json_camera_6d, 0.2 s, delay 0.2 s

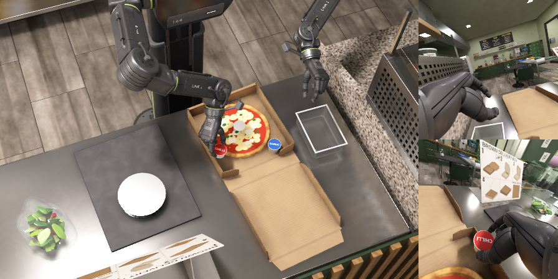R 31 31 1920, 28 67 69, -54 70 -46, 24, tips 12 14 104, 13 65 105, 5 38 53, -8 36 47, -18 35 43. L 313 -133 1874, -20 93 29, -54 -36 76, 14, tips 13 -21 105, 13 -58 106, 5 -37 62, -8 -34 55, -18 -33 50. Base. Camera 1736, 2 -53 -85
{"right": {"position": [0.031, 0.031, 1.920], "rotation": [0.791, 0.244, -0.561, -0.542, 0.703, -0.460], "gripper": 0.024, "thumb": [0.012, 0.014, 0.104], "index": [0.013, 0.065, 0.105], "middle": [0.005, 0.038, 0.053], "ring": [-0.008, 0.036, 0.047], "little": [-0.018, 0.035, 0.043]}, "left": {"position": [0.313, -0.133, 1.874], "rotation": [-0.816, 0.006, -0.577, -0.541, -0.356, 0.762], "gripper": 0.014, "thumb": [0.013, -0.021, 0.105], "index": [0.013, -0.058, 0.106], "middle": [0.005, -0.037, 0.062], "ring": [-0.008, -0.034, 0.055], "little": [-0.018, -0.033, 0.050]}, "base": [0.000, 0.000, 0.000]}

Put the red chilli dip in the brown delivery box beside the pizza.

{"right": {"position": [0.092, 0.050, 1.932], "rotation": [0.759, 0.273, -0.591, -0.588, 0.678, -0.442], "gripper": 0.009, "thumb": [0.014, 0.027, 0.102], "index": [0.014, 0.052, 0.104], "middle": [0.005, 0.038, 0.053], "ring": [-0.008, 0.036, 0.047], "little": [-0.018, 0.034, 0.044]}, "left": {"position": [0.313, -0.133, 1.875], "rotation": [-0.817, 0.005, -0.577, -0.541, -0.356, 0.762], "gripper": 0.014, "thumb": [0.012, -0.020, 0.105], "index": [0.013, -0.058, 0.106], "middle": [0.005, -0.037, 0.063], "ring": [-0.008, -0.034, 0.056], "little": [-0.018, -0.033, 0.050]}, "base": [0.000, 0.000, 0.000]}
